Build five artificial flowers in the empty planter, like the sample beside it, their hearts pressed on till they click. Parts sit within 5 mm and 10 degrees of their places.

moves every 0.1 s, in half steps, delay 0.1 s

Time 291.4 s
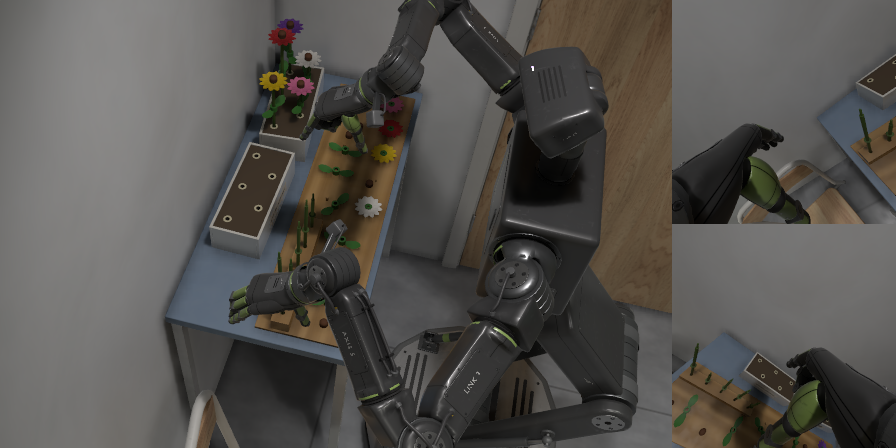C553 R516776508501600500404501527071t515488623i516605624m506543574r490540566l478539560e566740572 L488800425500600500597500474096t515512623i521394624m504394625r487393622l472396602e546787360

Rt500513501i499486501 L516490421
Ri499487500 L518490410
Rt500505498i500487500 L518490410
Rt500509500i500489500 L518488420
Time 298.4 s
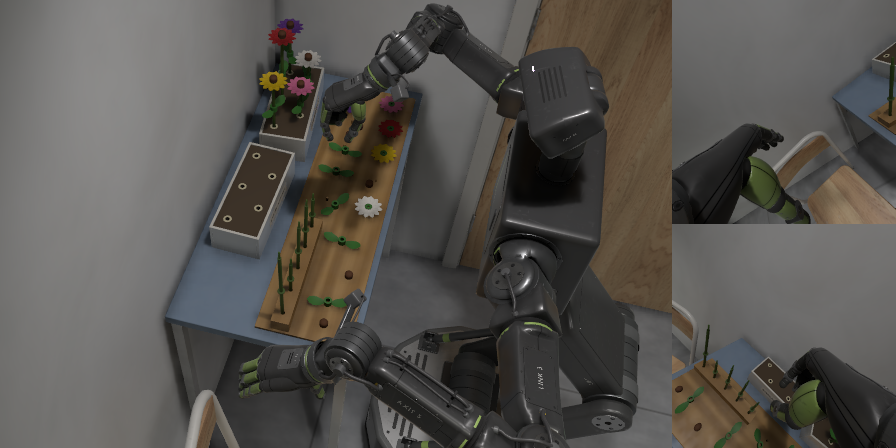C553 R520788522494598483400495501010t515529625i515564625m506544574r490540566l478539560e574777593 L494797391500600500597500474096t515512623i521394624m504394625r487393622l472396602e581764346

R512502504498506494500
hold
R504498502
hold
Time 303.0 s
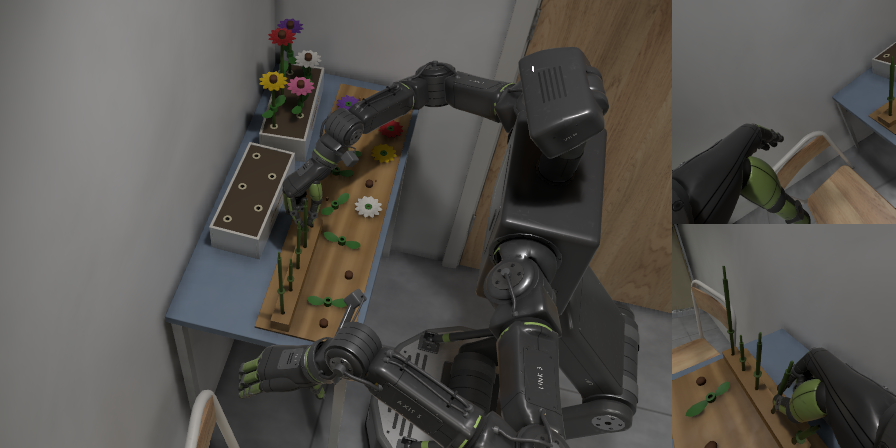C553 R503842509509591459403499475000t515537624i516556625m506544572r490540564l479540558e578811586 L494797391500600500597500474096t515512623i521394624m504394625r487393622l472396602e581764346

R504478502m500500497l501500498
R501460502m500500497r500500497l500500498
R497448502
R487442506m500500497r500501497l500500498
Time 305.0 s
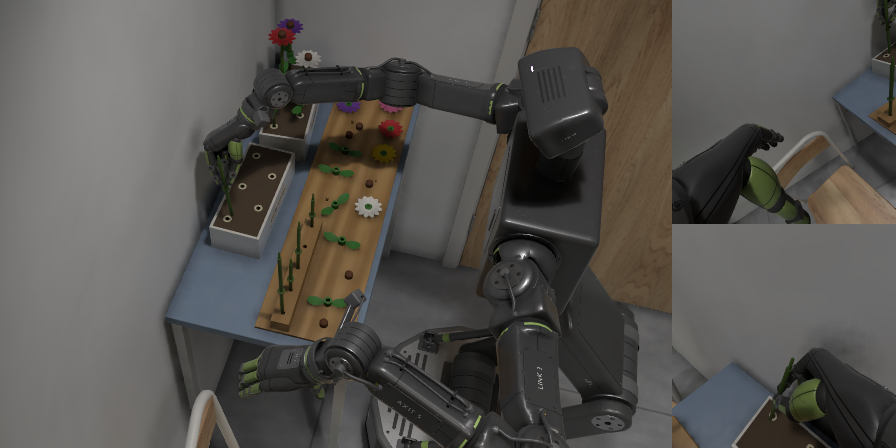C553 R460820521500591458400500501000t516538624i516556626m506545563r490543555l478542551e554794567 L494797391500600500597500474096t515512623i521394624m504394625r487393622l472396602e582764346

hold
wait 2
R493504504
R484510508
R486512504
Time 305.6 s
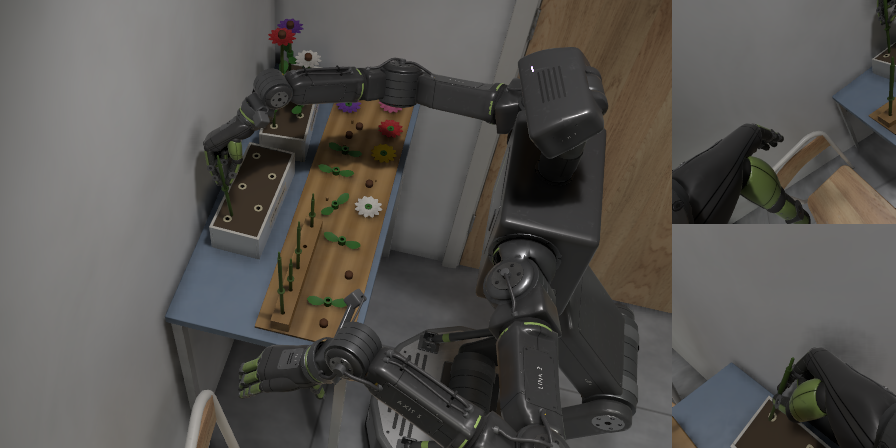C553 R459821521500591458400500501000t516538624i516556626m506545563r490543555l478542551e554794567 L494797391500600500597500474096t515512623i521394624m504394625r487393622l472396602e581764346

R492510503
R499508503t500508498i502491497
R504506502
R506506501
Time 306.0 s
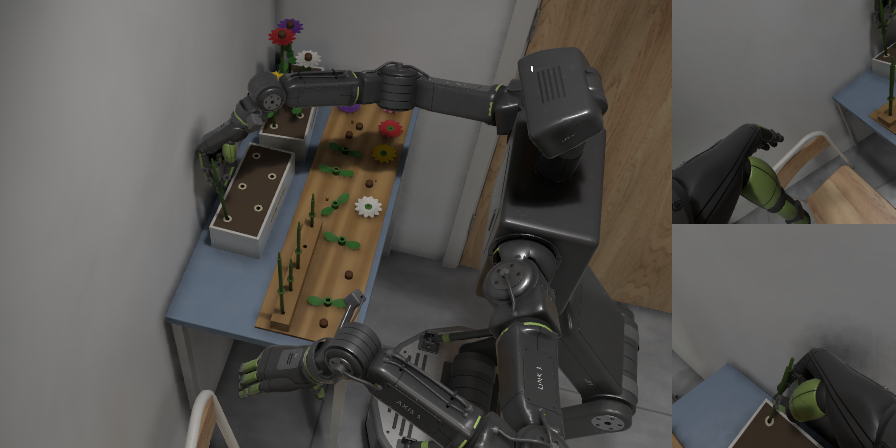C553 R457824522500591458400500501000t516538624i516556626m506545563r490543555l478542551e553795564 L494797391500600500597500474096t515512623i521394624m504394625r487393622l472396602e581764346

R503508501
R503508501
R503508501
hold
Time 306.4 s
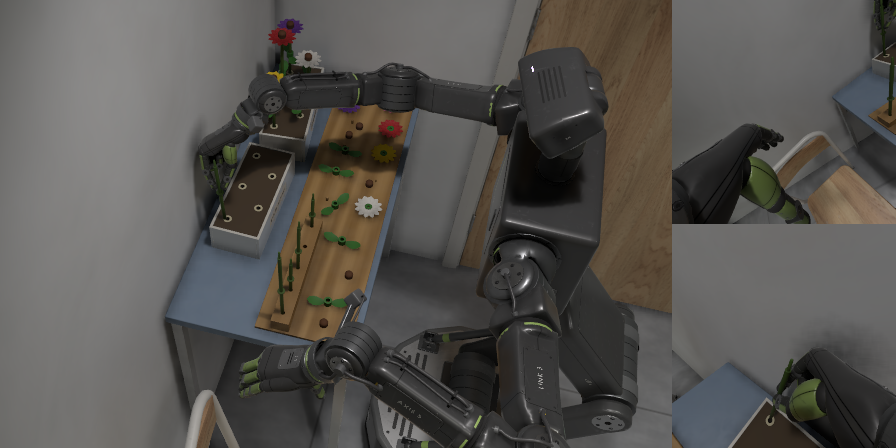C553 R457825522500591458400500501000t516538625i517556626m506545563r490543555l478542551e553795564 L494797391500600500597500474096t515512623i521394624m504394625r487393622l472396602e581764346

hold
hold
hold
hold
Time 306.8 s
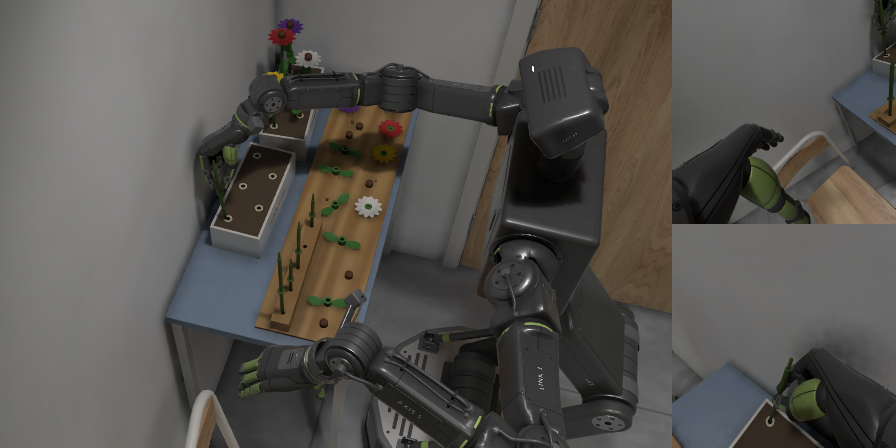C553 R457825522499591458400500501000t516538625i517556626m506545563r490543555l478542551e553796564 L494797391500600500597500474096t515512623i521394624m504394625r487393622l472396602e581764346

hold
hold
hold
hold
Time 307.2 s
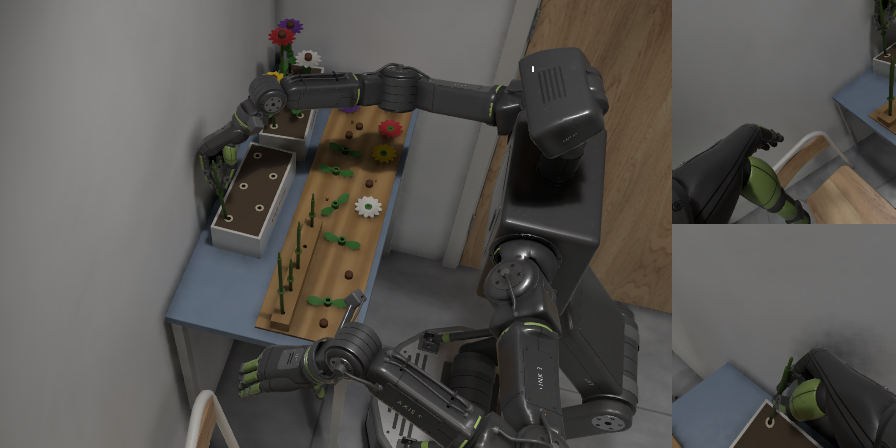C553 R457825522499591458400500501000t516538625i517556626m506545563r490543555l478542551e553796564 L494797391500600500597500474096t515512623i521394624m504394625r487393622l472396602e581764346

hold
hold
hold
hold
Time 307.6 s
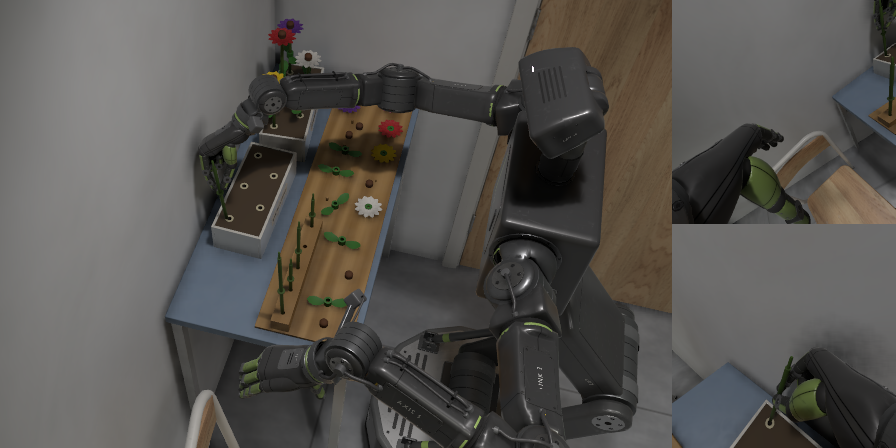C553 R457825522499591458400500501000t516538625i517556626m506545563r490543555l478542551e553796564 L494797391500600500597500474096t515512623i521394624m504394625r487393622l472396602e581764346

hold
hold
hold
hold
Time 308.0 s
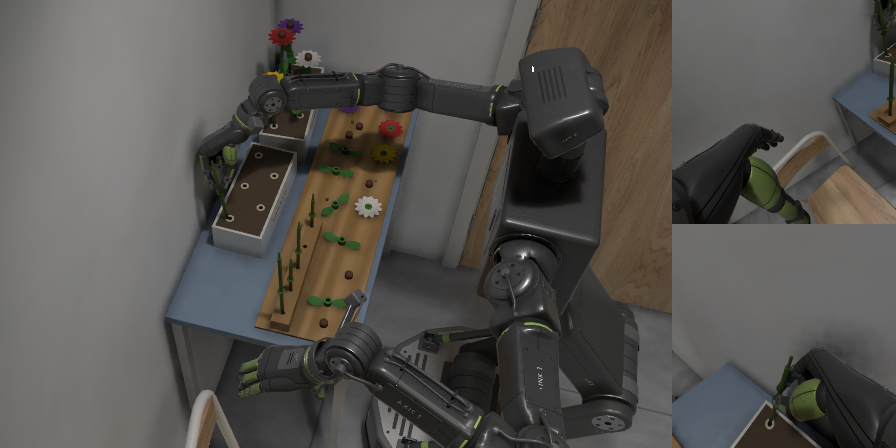C553 R457825522499591458400500501000t516538625i517556626m506545563r490543555l478542551e553796564 L494797391500600500597500474096t515512623i521394624m504394625r487393622l472396602e581764346

hold
hold
hold
hold
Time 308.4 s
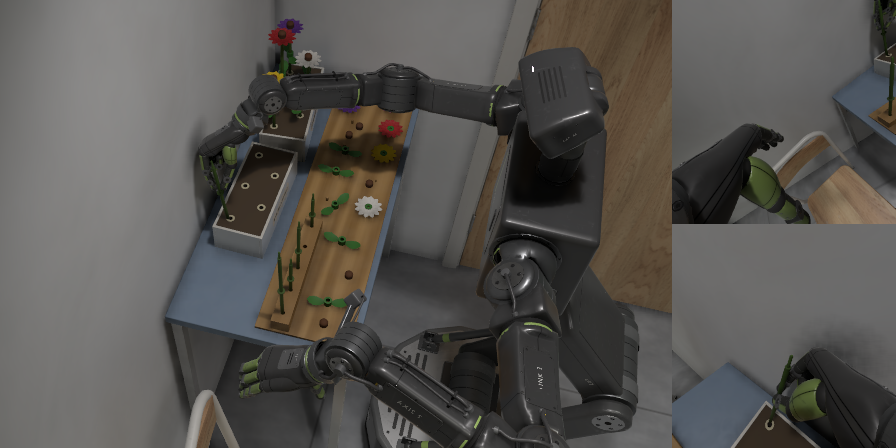C553 R457825522499591458400500501000t516538625i517556626m506545563r490543555l478542551e553796564 L494797391500600500597500474096t515512623i521394624m504394625r487393622l472396602e581764346

R504494502
R503482501500500500500
R501478502
R503482501498500501500
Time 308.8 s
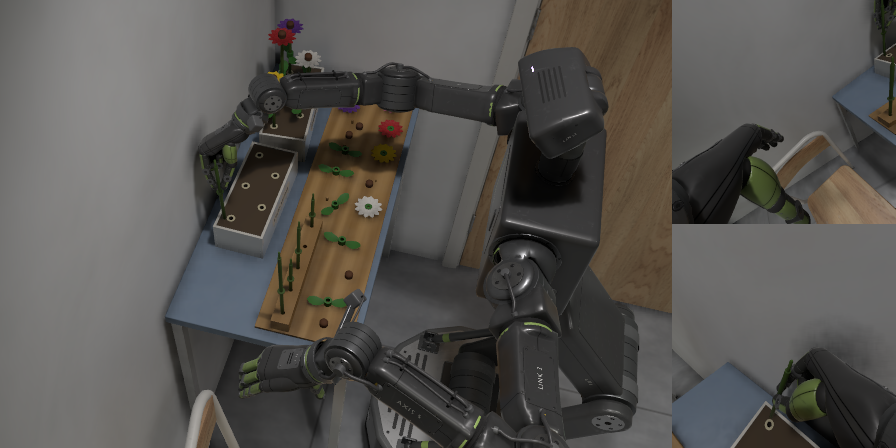C553 R457824522500591458400500501000t516537625i517556626m506545563r490543555l478542551e553795564 L494797391500600500597500474096t515512623i521394624m504394625r487393622l472396602e581764346

R503490501t501509497
hold
hold
hold
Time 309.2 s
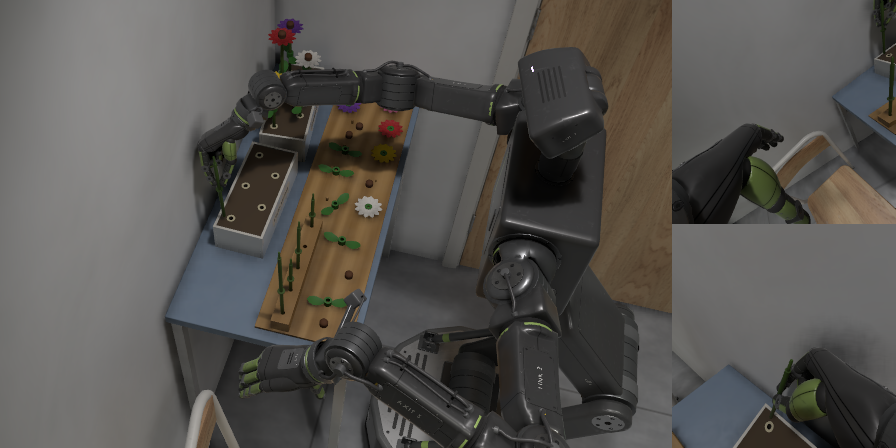C553 R457822522499590457400500501000t516538624i517556626m506545563r490543555l478542551e553794564 L494797391500600500597500474096t515512623i521394624m504394625r487393622l472396602e582764346

hold
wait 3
R513500506e507496515
R523502507e512502523
R521504508
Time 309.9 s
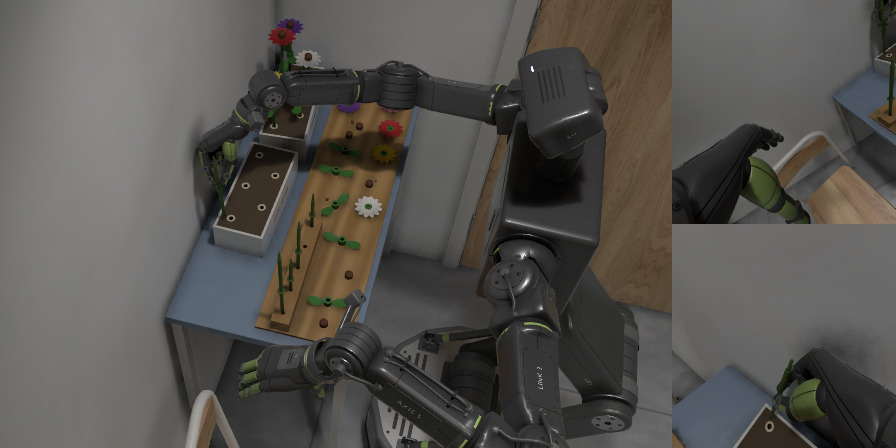C553 R457822522500590457400500501000t516538624i517556626m506545563r490543555l478542551e553794566 L494797390500600500597500474096t515512623i521394624m504394625r487393622l472396602e582764346

R512508504
R504506502
R503506501
R503506501
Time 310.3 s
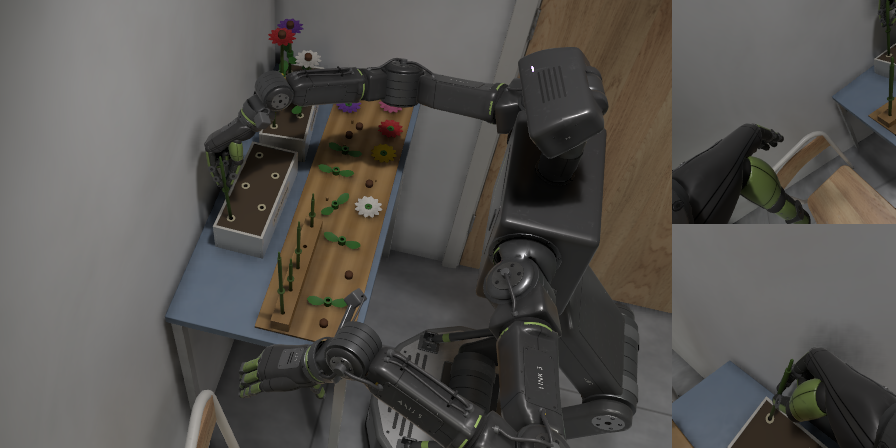C553 R460824523499590457400500501000t516538624i517556626m506545563r490543555l478542551e555795568 L494797391500600500597500474096t515512623i521394624m504394625r487393622l472396602e581764346

R503508501
R503506501
R503504501
R503502501
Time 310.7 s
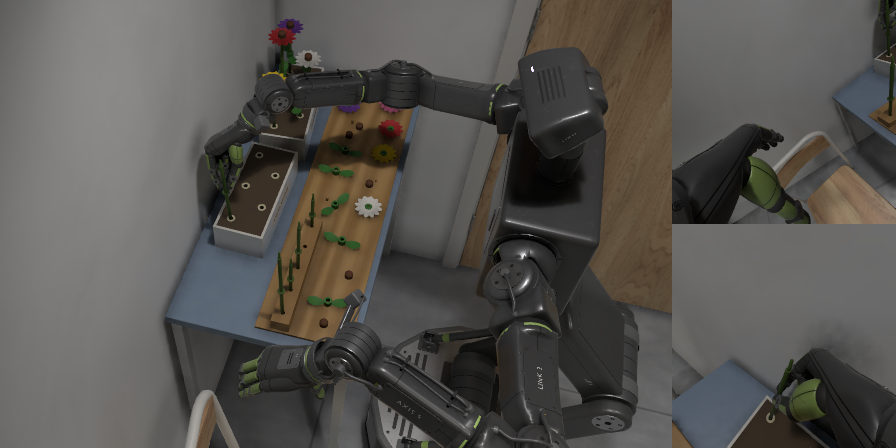C553 R460826522499590457400500501000t516538624i517556626m506545563r490543555l478542551e555796568 L494797391500600500597500474096t515512623i521394624m504394625r487393622l472396602e581764346

hold
Rt502509497
hold
R504500502
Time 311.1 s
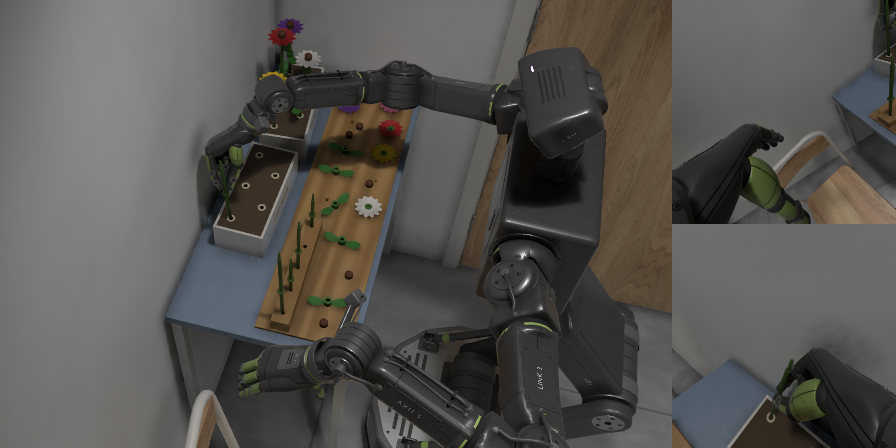C553 R460826522499590457400500501000t516538624i517556626m506545563r490543555l478542551e555797568 L494797391500600500597500474096t515512623i521394624m504394625r487393622l472396602e581764346

R508512502500500504500
R513526501500500507500
R513532501500500507500
R508530502499500506500
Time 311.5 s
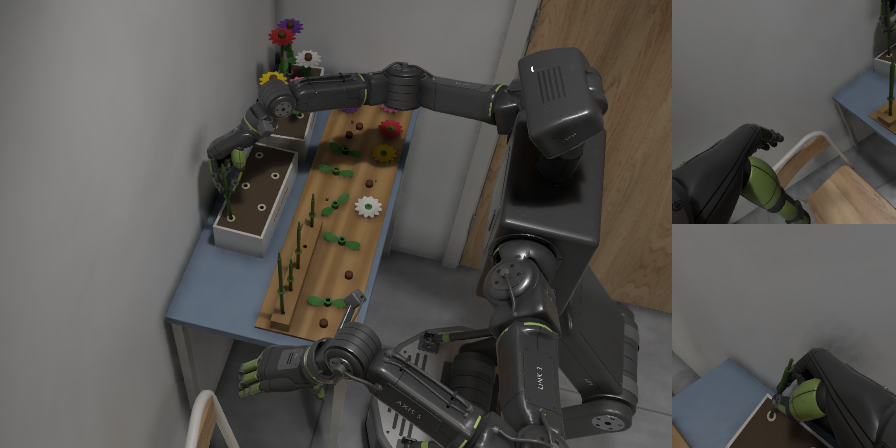C553 R461829522497590457400497501000t517538624i517556626m506545563r490543555l478542551e557799570 L494797390500600500597500474096t515512623i521394624m504394625r487393622l472396602e581764346

R506522501
R503514501t501507498i500493498
Rt500502499i500498499
Rt500499500i500501500
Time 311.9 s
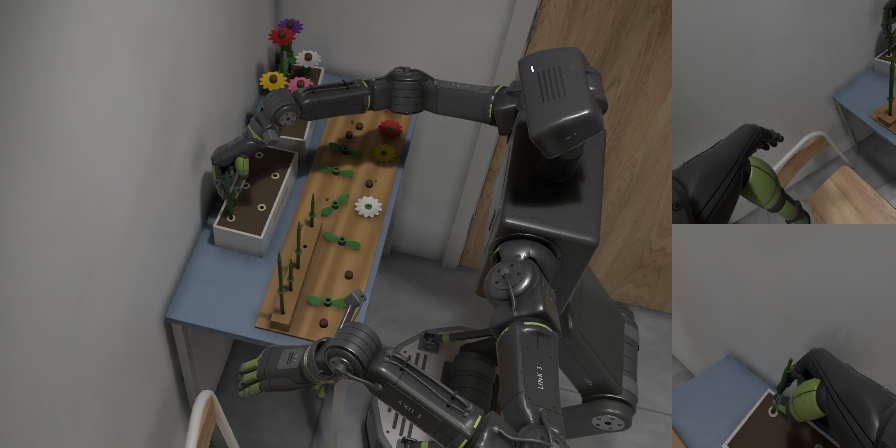C553 R462835522495590457400495501000t517538624i516556626m506545563r490543555l478542551e559803570 L494797391500600500597500474096t515512623i521394624m504394625r487393622l472396602e581764346

Rt500497500i500503500
Rt500495500i500505500
Rt499492500i499508500m500499505r500498504l501498503
Rt499494500i499506500m500499504l500499504
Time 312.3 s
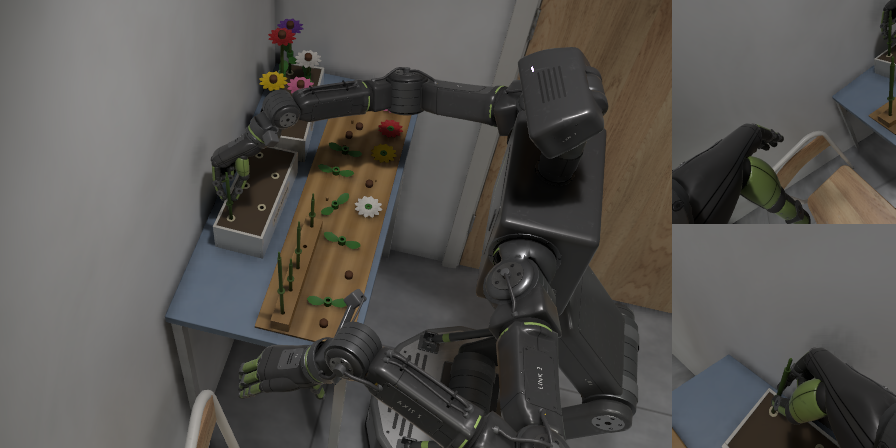C553 R462835522495590457400495501002t516535624i516559626m506545563r490543555l478542551e559803570 L494797391500600500597500474096t515512623i521394624m504394625r487393622l472396602e581764346

Rt499497500m500499508r500498507l500499504
Rm500500504r500499504l500499502
Rm500501504l501498504
Rm500500502r500500502
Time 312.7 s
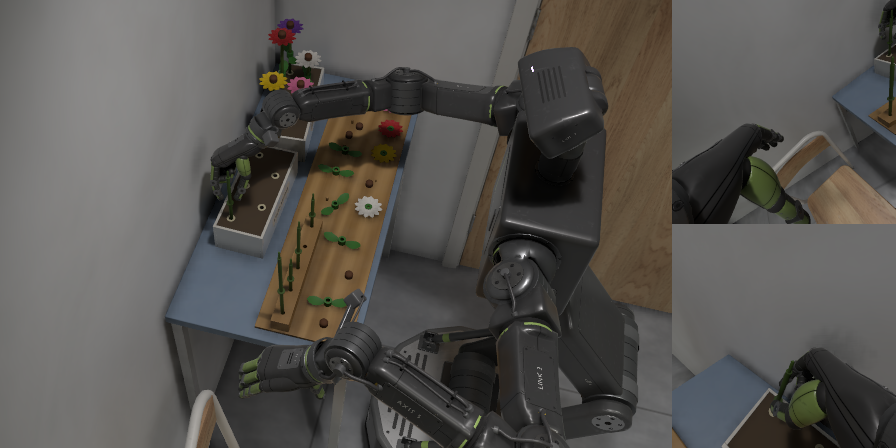C553 R462835522495590457400495501010t515529625i516565626m507544570r490541562l478540555e559803570 L494797391500600500597500474096t515512623i521394624m504394625r487393622l472396602e581764346

Rm500500502l501499503
Rm500500502r500500502
Rm500500502r500500502l501500502
hold
R502496503t500495500i500505500m500500501
R504480510m500500501
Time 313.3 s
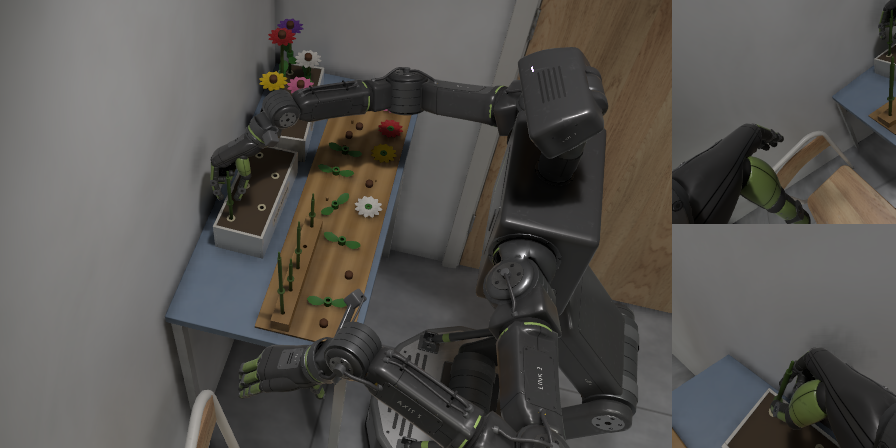C553 R462835522495590457400495501010t515529625i516565626m507544573r490541565l479539560e559803570 L494797391500600500597500474096t515512623i521394624m504394625r487393622l472396602e581764346

R505462518
R506450525i499501500
R509452530501502502500
R527468535501504502500
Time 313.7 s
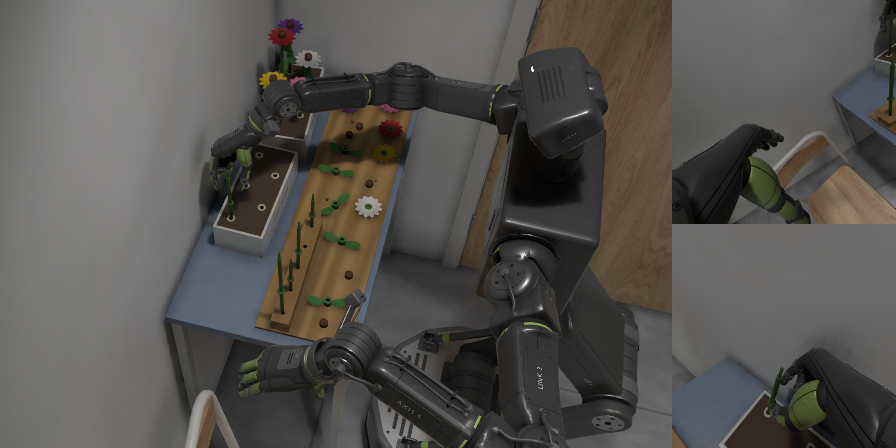C553 R462827526495590457400495501017t515524624i515569626m507544574r490541566l479539560e560799573 L494797391500600500597500474096t515512623i521394624m504394625r487393622l472396602e581764346

R546494542500508500500
R557514544499520498500e553512554
R560522542497532499500
R561528537497538499500
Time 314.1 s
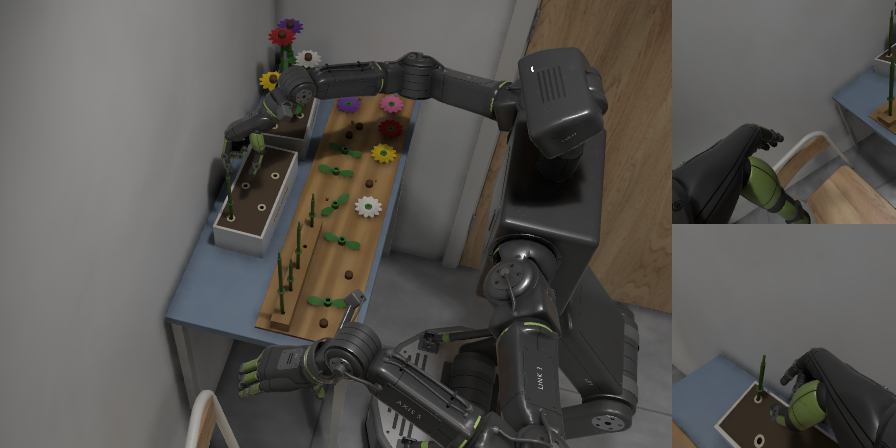C553 R470826534491590458401495509017t515524624i515569626m507544574r490541566l479539560e567801582 L494797391500600500597500474096t515512623i521394624m504394625r487393622l472396602e581764346

R559532533499538498500
R558532534499538498500
R558532534499538498500
R559532536497538499500
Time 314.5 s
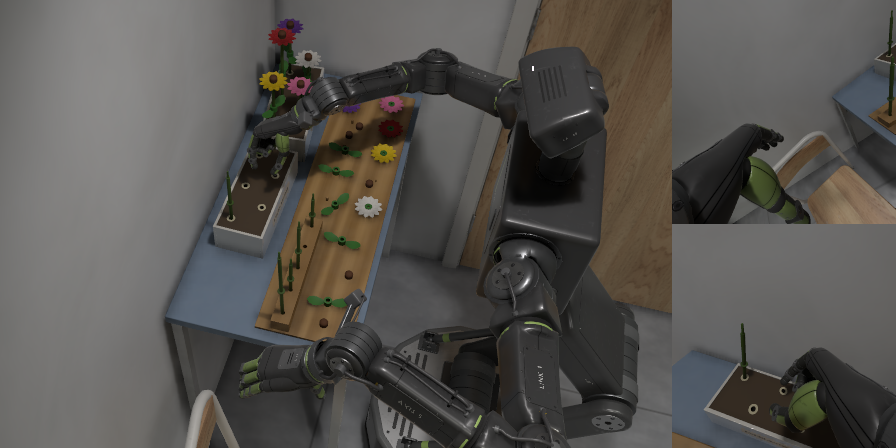C553 R482833541481590461407496536017t515524624i515569626m507544574r490541566l479539560e579805590 L494797390500600500597500474096t515512623i521394624m504394625r487393622l472396602e581764346

R560532535497538499500
R559534533499538498500
R556534533499538498500
R556532533499538498500
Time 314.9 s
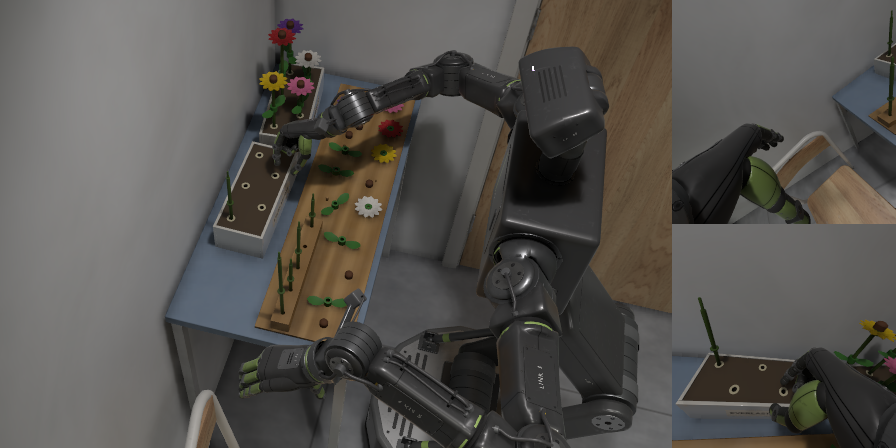C553 R494841549471590467421497561017t515524624i515569626m507544574r490541566l479539560e590810594 L494797391500600500597500474096t515512623i521394624m504394625r487393622l472396602e581764346

R559532533499538498500e536512508
R559534533499538498500e533510507
R559534533499538498500
R558534532499536498500
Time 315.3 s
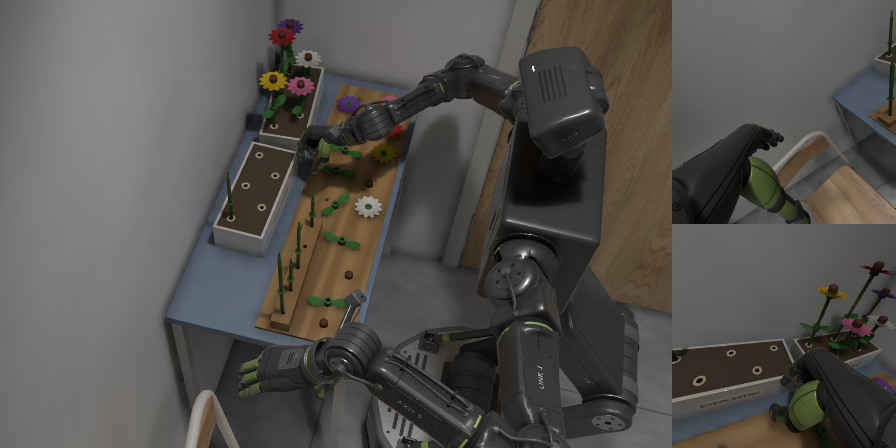C553 R506848556464590475441498581017t515524624i515569626m507544574r490541566l479539560e598813595 L494797391500600500597500474096t515512623i521394624m504394625r487393622l472396602e581764346

R556532533499536498500
R556532533499538498500
R554530532500536500500
R548526527500532500500
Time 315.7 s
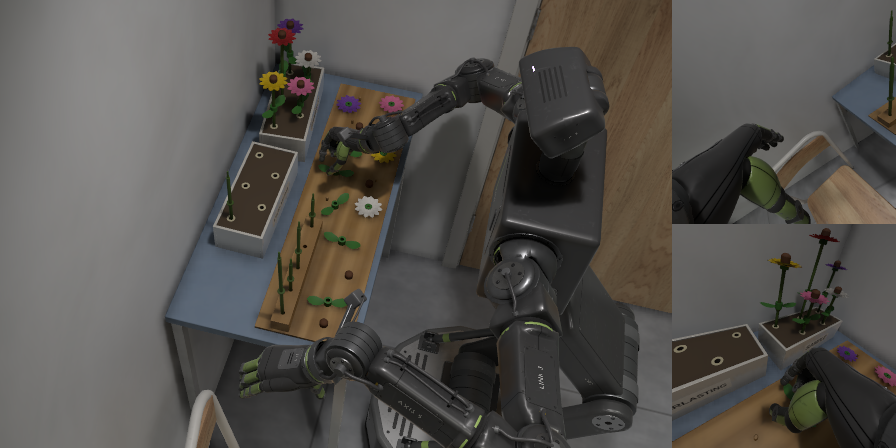C553 R518855563459590485465500594017t515524624i515569626m507544574r490541566l479539560e605817595 L494797391500600500597500474096t515512623i521394624m504394625r487393622l472396602e581764346

R540522522499526498500
R531516518499520498500e510500501
R524512515501516497500
R517508513502512499500
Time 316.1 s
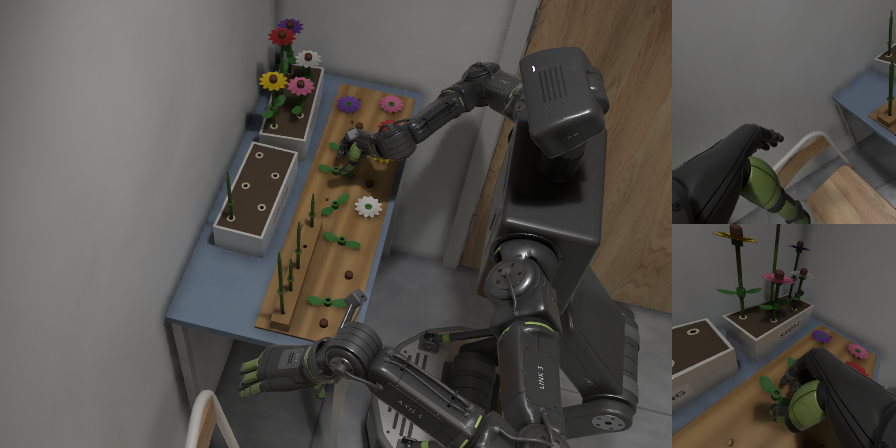C553 R527861569457590494486500599017t515524624i515569626m507544574r490541566l479539560e609818595 L495797391500600500597500474096t515512623i521394624m504394625r487393622l472396602e581764346

R512506507500508500500
R508502505
R505500504
hold
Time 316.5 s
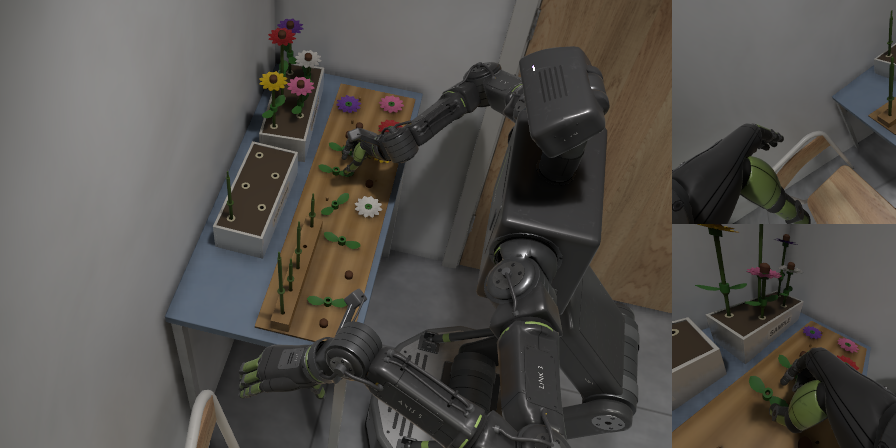C553 R529862570457590496491500600017t515524624i515569626m507544574r490541566l479539560e610819595 L495797391500600500597500474096t515512623i521394624m504394625r487393622l472396602e581764346

hold
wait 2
R500500500500502500500
hold
hold
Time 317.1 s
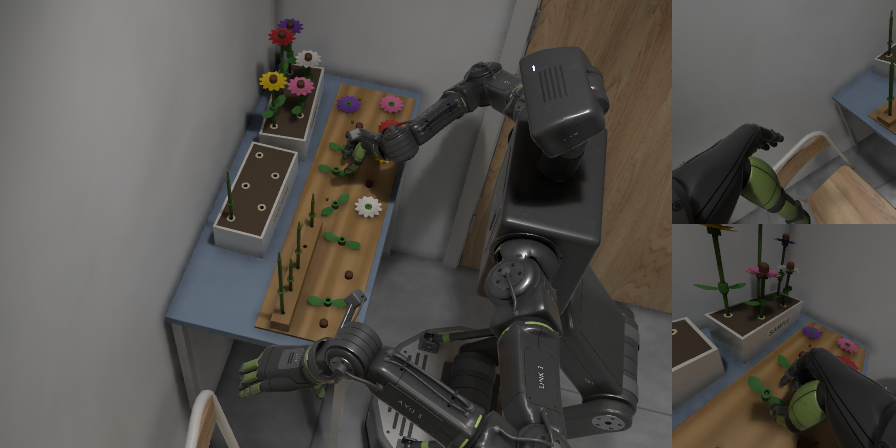C553 R529862571458590497492500600017t515524624i515569626m507544574r490541566l479539560e610819595 L495797391500600500597500474096t515512623i521394624m504394625r487393622l472396602e581764346

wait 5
R500500500
hold
hold
R501498502
hold
hold
R490510504500498500500
R478522507499496498500
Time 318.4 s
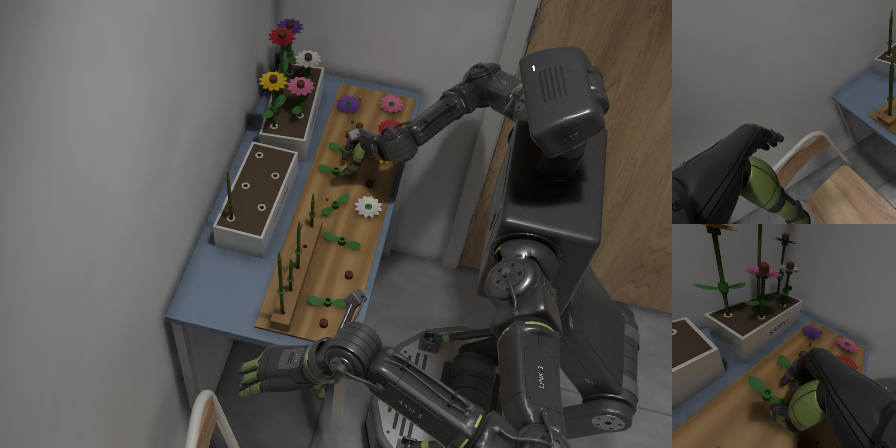C553 R529862570458590497492500600017t515524624i515569626m507544574r490541566l479539560e610819595 L495797391500600500597500474096t515512623i521394624m504394625r487393622l472396602e581764346

R477528505499496498500
R482526502t500506500i500493500
R490518499
R496510500i501493500
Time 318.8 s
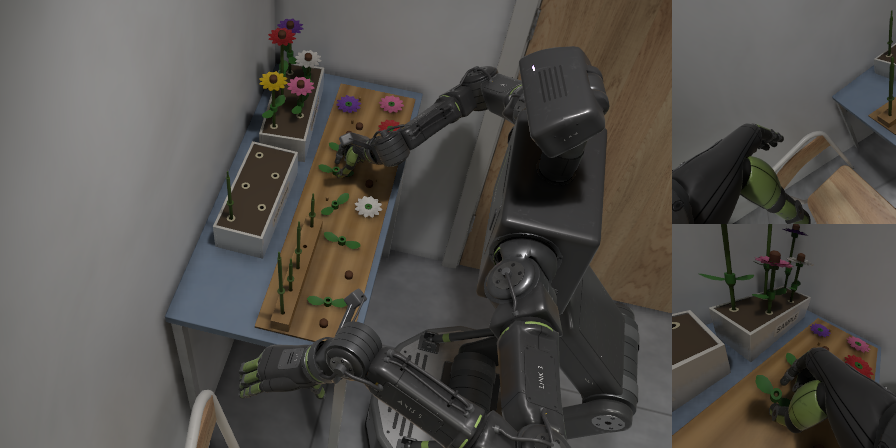C553 R525867571458591495490500599016t515525625i515568626m507544574r490541566l479539560e608821593 L494797391500600500597500474096t515512623i521394624m504394625r487393622l472396602e581764346

Rt500505500i501493500
Rt500504500i501493500
Rt500505500i501493500
R501500502t500503499i501495498l500500499
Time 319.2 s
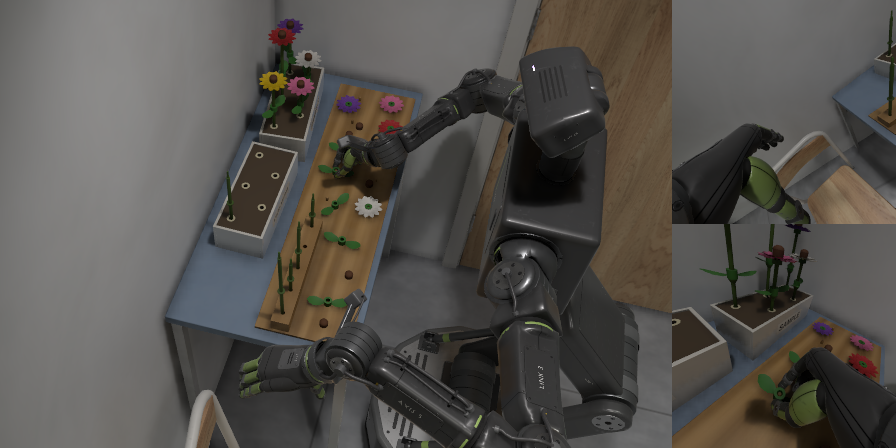C553 R524869571458591496490500599006t515531625i516560626m507544574r490541566l479539560e608822593 L495797391500600500597500474096t515512623i521394624m504394625r487393622l472396602e581764346

Rt500508497i501492496m500500497r500500498l500500498
Rr500500497l501500497
R500496500t500511497i501491497m500500497
R500480500t501509498m500500497r500500497l501500497
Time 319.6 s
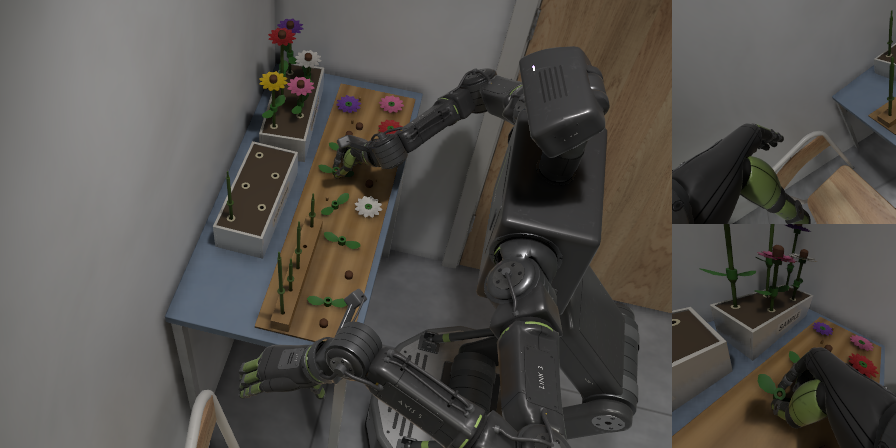C553 R524869571458591496490500599005t515531624i516559625m507544572r490541564l479539558e608822593 L494797391500600500597500474096t515512623i521394624m504394625r487393622l472396602e581764346

R496458498498498501500
R481440489498490501500m500500497r500500497l500500497e480480510
R467430478500480500500e469476508
R458432472500470500500t501509498m500500497r500501497l500501498e469476508
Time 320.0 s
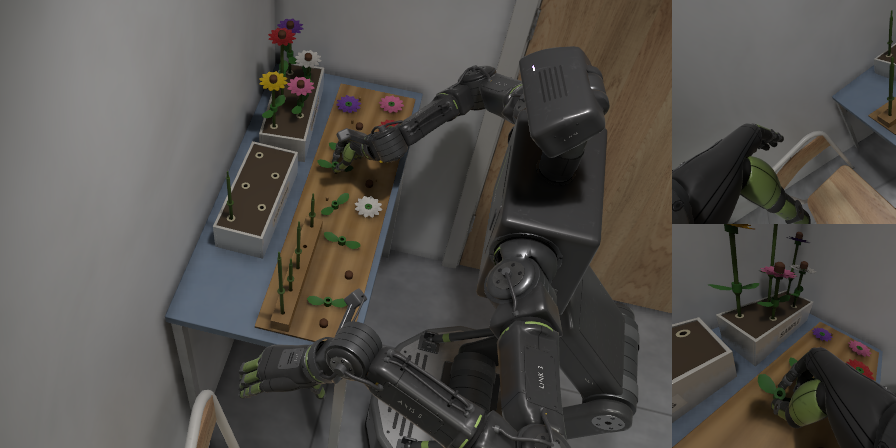C553 R522861570458591494487501599005t515531624i516559626m507544569r490541561l479539555e606819594 L495797391500600500597500474096t515512623i521394624m504394625r487393622l472396602e581764346

R456438471500464500500
R455442470500462500500m500500497
R453442468500462500500
R452444469498462501500r500501499l500501499
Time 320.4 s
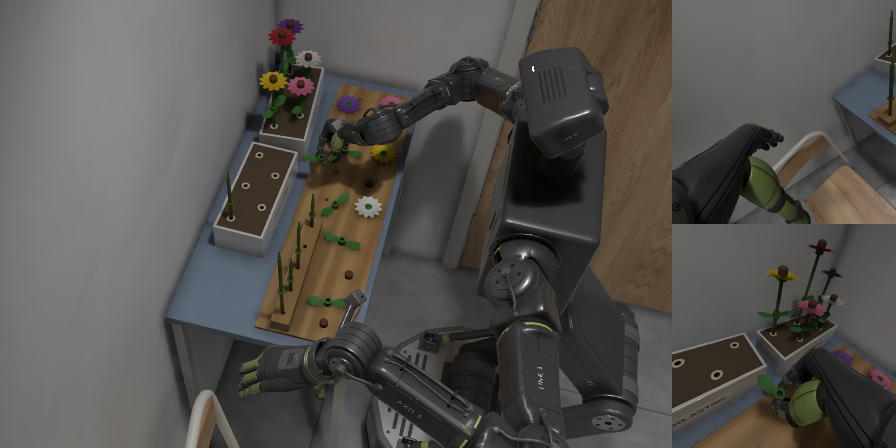C553 R513848563461591484463500593005t515531625i516559626m507544566r490541558l479540553e599815595 L494797391500600500597500474096t515512623i521394624m504394625r487393622l472396602e581764346

R450444470498462501500
R452446469500464500500
R451446467500464500500
R451446467500462500500e461472494
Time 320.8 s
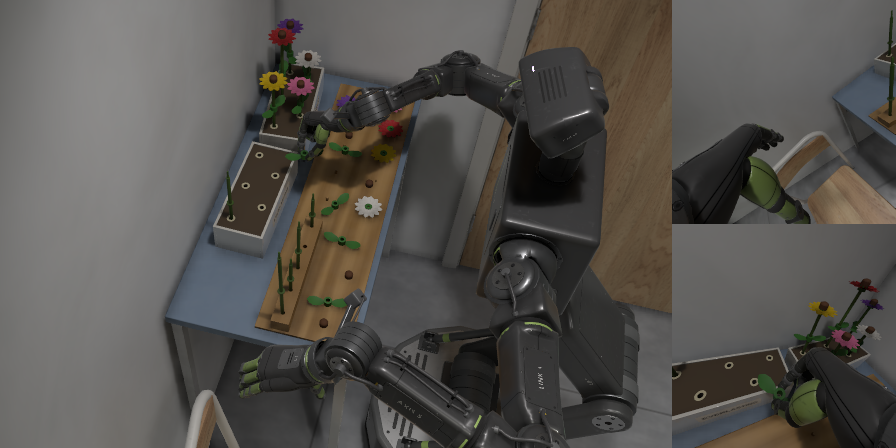C553 R502836555467591474439501579005t515531625i516559626m507544565r490542558l478541552e592810595 L494797391500600500597500474096t515512623i521394624m504394625r487393622l472396602e581764346

R451448467498462501500e460470493
R451448467499462503500
R450448466501462502500
R450448466500464500500
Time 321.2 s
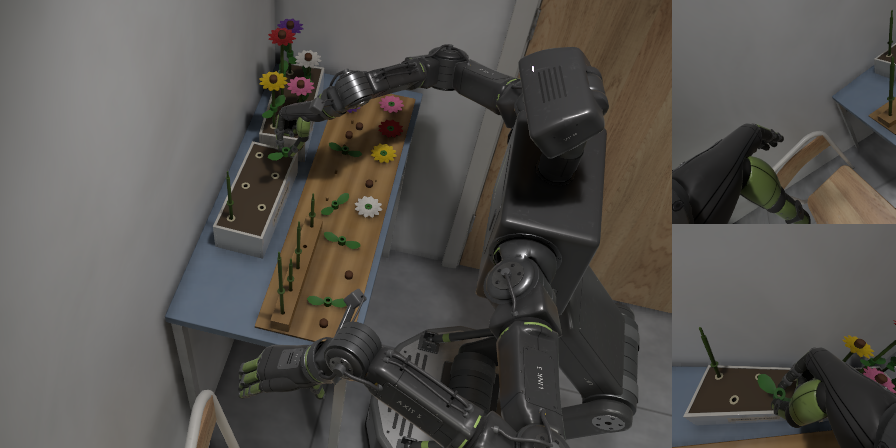C553 R491825548475591465419500559005t515531625i516559626m507544565r490542558l478541552e583805593 L494797391500600500597500474096t515512623i521394624m504394625r487393622l472396602e581764346

R450450466500464500500
R449450464498462501500
R449450464498462501500
R451452465500464500500
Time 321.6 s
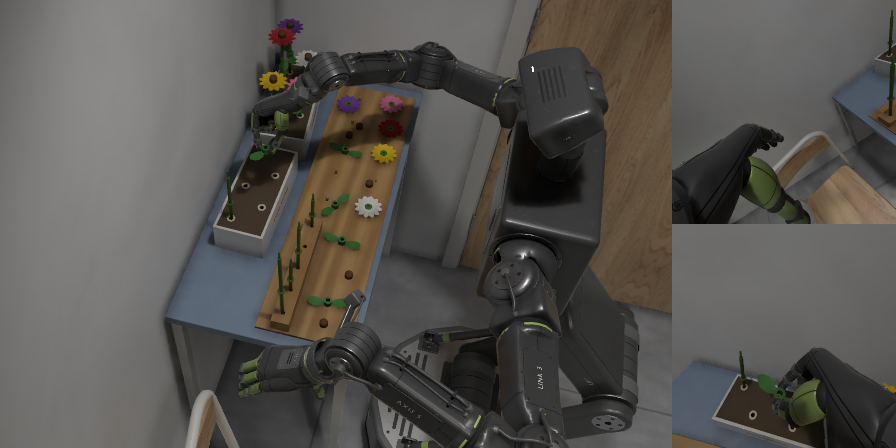C553 R480815540486590460406501534005t515531625i516559626m507544565r490542558l478541552e572799587 L494797391500600500597500474096t515512623i521394624m504394625r487393622l472396602e581764346

R452454466501466502500
R457460470501470502500
R465466475500474500500
R474474481500480500500
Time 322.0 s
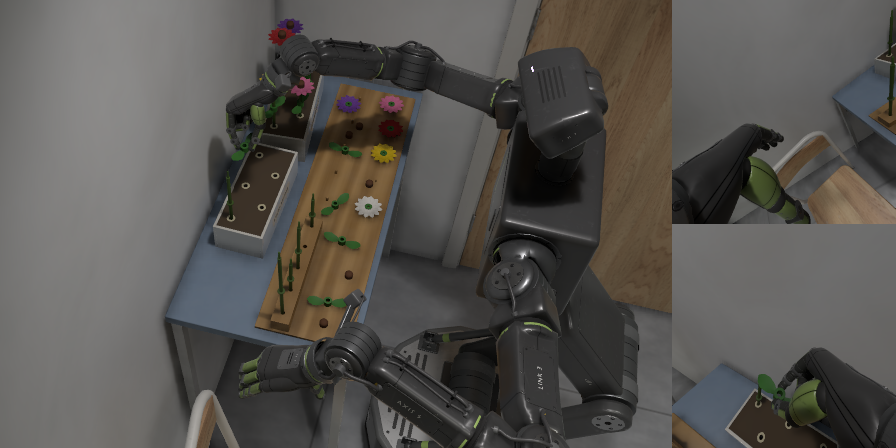C553 R469805532496591458400500510005t515531625i516559626m507544565r490542558l478541552e561792578 L494797391500600500597500474096t515512623i521394624m504394625r487393622l472396602e581764346

R480480487499486503500
R486488490499490503500
R491492494500492500500
R497494495500496500500
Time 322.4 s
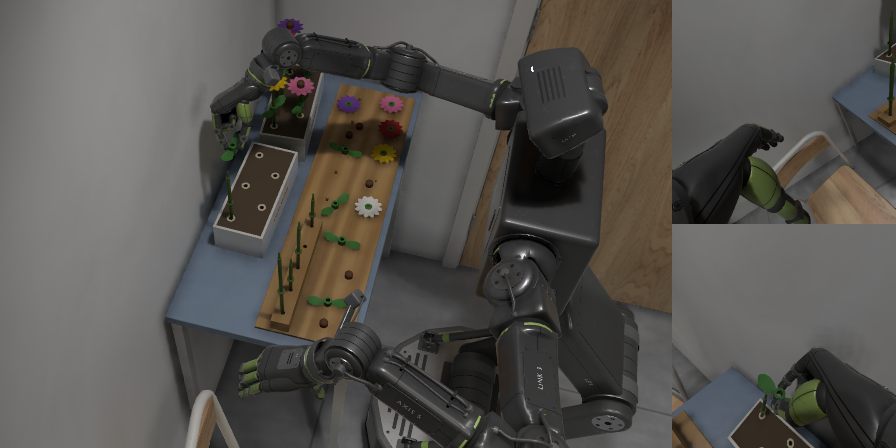C553 R464801528501590457400500497005t515532625i516559626m507544565r490542558l478541552e555788571 L494797391500600500597500474096t515512623i521394624m504394625r487393622l472396602e581764346

hold
R501496502
hold
hold
R503498501
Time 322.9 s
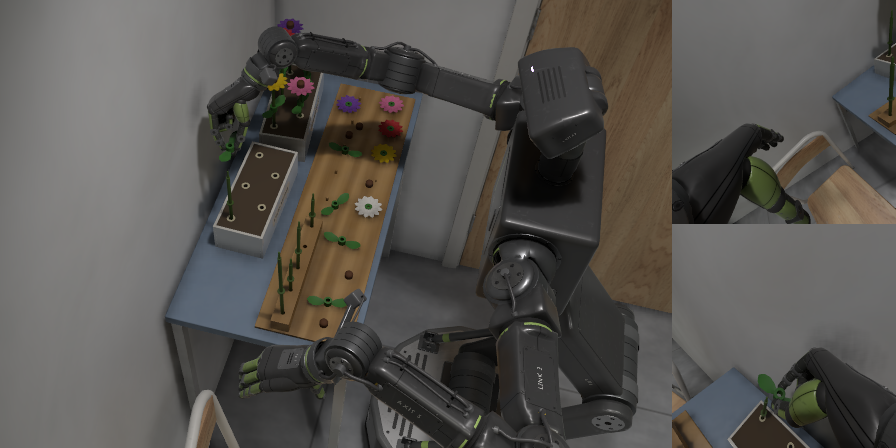C553 R463801528502590457400500496005t515532625i516559626m507544565r490542558l478541552e554787570 L494797391500600500597500474096t515512623i521394624m504394625r487393622l472396602e581764346

R503498501500498500500
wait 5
R504496502
hold
hold
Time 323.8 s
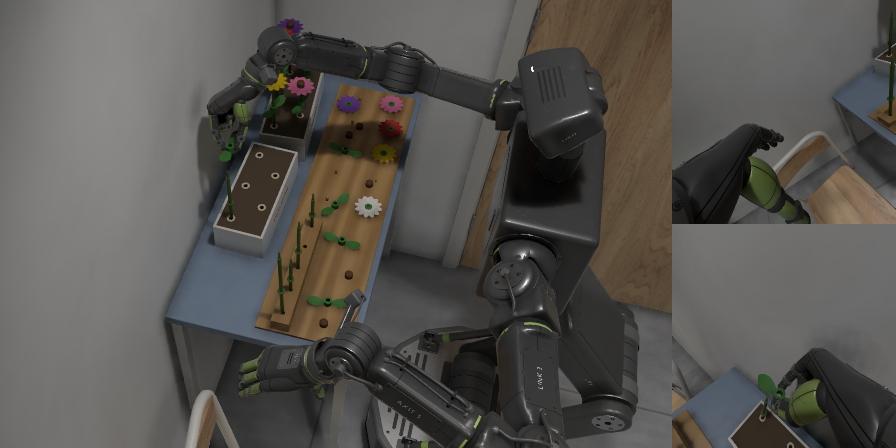C553 R463800528502590458400500495005t515532625i516559626m507544565r490542558l478541552e554787570 L494797391500600500597500474096t515512623i521394624m504394625r487393622l472396602e581764346

hold
hold
Rt502510497i501491498l500501500
hold
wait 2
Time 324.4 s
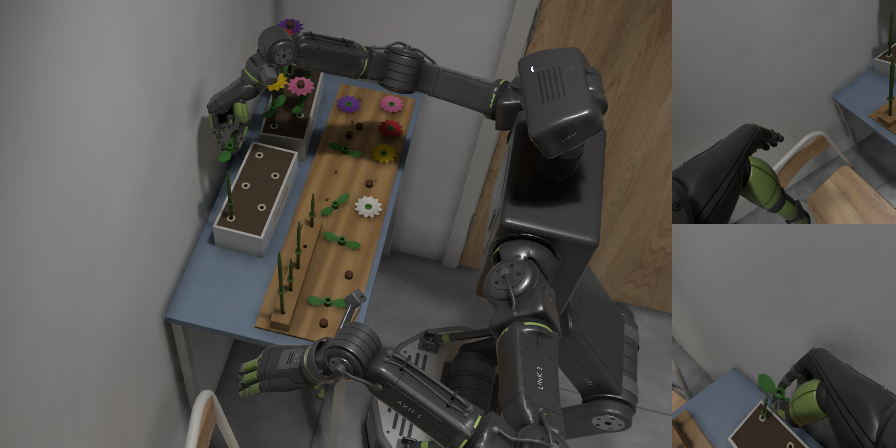C553 R463800528502590457400500495004t516532624i515559626m507544565r490542558l478541552e554787570 L494797391500600500597500474096t515512623i521394624m504394625r487393622l472396602e581764346

R501512494
R499526487
R496534483
R496532483
